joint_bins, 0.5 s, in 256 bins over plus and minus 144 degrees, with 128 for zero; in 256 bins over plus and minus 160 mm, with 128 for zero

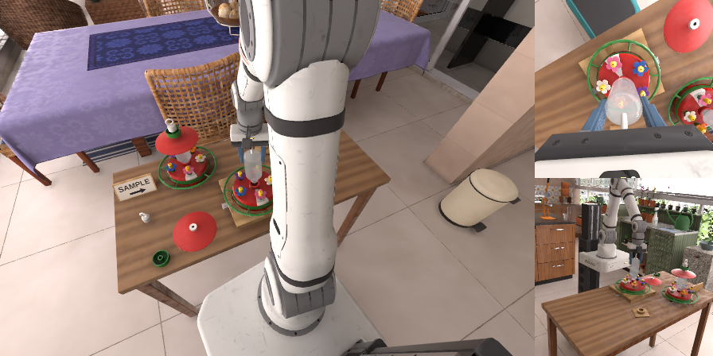R joints 15 10 126 0 43 -168, 438 -104 207, 1 0 -100, 47 88 0, 54. Torso joints 476. Base. Head -31 52. Camera -12 112 740, 53 -32 -79, -51 -86 0

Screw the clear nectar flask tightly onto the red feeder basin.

128 129 129 128 126 128 102 128 128 128 128 128 128
